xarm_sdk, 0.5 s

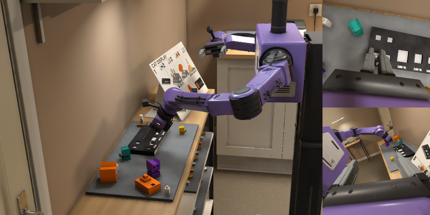R 327 -220 273, 15 99 -7, 97 -16 -19, 94. L 559 277 77, 55 -8 -83, -15 -99 0, 15. Base. Camera 260 1917 893, 13 -91 -38, -99 -13 -4
right.set_servo_cartesian([326.5, -219.7, 273.2, -110.6, -78.5, 11.3])
right.set_gripper_position(850)
left.set_servo_cartesian([559.1, 276.9, 77.1, -179.7, -33.8, -8.8])
left.set_gripper_position(136)
base.move(0.0, 0.0, 0.0)

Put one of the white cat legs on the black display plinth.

right.set_servo_cartesian([326.0, -219.2, 273.4, -110.6, -78.6, 11.3])
left.set_servo_cartesian([560.5, 273.9, 62.9, -180.1, -33.8, -8.8])
left.set_gripper_position(68)
